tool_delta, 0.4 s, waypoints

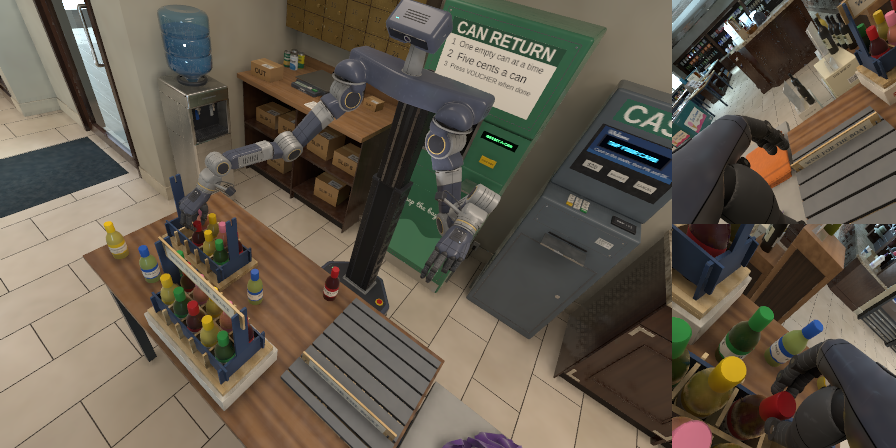R -368 863 846, -4 100 1, -63 -1 -78, 21, tips 14 27 125, 24 63 125, 6 62 126, -10 43 56, -22 42 51. L 376 666 580, -15 97 -19, 59 24 77, 82, tips 15 2 124, 24 -92 126, 6 -96 125, -10 -40 66, -21 -39 59. Base. Camera 1013, 11 67 73, 99 -15 0

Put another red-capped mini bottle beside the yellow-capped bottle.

R500500478500500500516t500491500i500512500m500513499r500498504l500498504 L517500509498500500467t500480500i500516500m500518500r500500500l500500500 B500500500
